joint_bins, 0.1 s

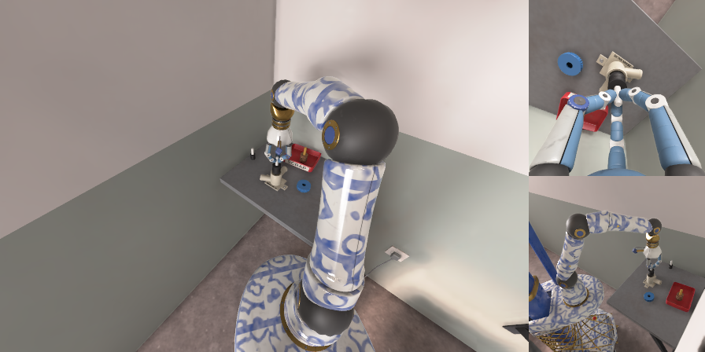R joints 21 21 23 91 -8 68 -40, 530 -27 943, 2 1 -100, 74 68 3, 6, tips 0 -9 146, 10 6 146, -10 6 146. Torso joints 414. Base. Head -12 48. Camera 17 135 1437, 65 -14 -74, -21 -98 0

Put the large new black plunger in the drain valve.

128 129 128 131 128 124 128 0 128 128 128 128 128 128 128 128 128 128 128 128 128 128 128
